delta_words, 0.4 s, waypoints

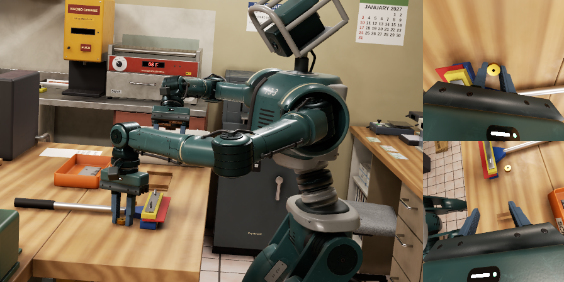R -99 382 1956, -1 75 -66, -100 0 1, 64. L -180 505 1605, 0 100 0, -91 0 41, 26. Base. Camera 518, 1 18 98, 100 -7 0

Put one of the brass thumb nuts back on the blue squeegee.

R right 0 L up 23 ccw 2 close 10 B500500500
